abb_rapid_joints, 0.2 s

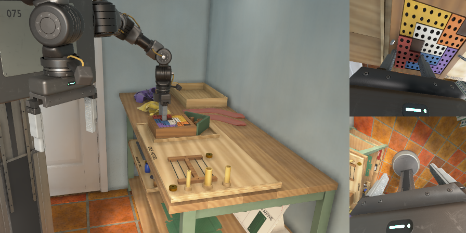R joints 113 18 -98 135 -74 15 -152, 367 -122 347, 0 0 -100, 0 -100 0, 110. L joints 96 128 -128 92 -56 -5 103, 9 702 87, 0 1 -100, 76 -65 0, 58. Torso joints 840. Base. Camera 858 -491 593, -52 79 -33, 83 56 3
T_ROB_R: MoveAbsJ [113.0,18.5,-98.0,135.5,-73.9,14.9,-152.4], vmax, fine, tool0;
T_ROB_R: g_MoveTo 110.0;
T_ROB_L: MoveAbsJ [95.8,127.7,-128.4,91.7,-55.8,-4.6,103.4], vmax, fine, tool0;
T_ROB_L: g_MoveTo 58.2;
Set_torso [839.6];
Set_base [0.0,0.0,0.0];

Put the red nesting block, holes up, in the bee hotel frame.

T_ROB_L: MoveAbsJ [95.6,127.8,-128.3,92.0,-55.9,-4.7,103.5], vmax, fine, tool0;
T_ROB_L: g_MoveTo 73.2;
Set_base [-0.2,0.0,0.0];
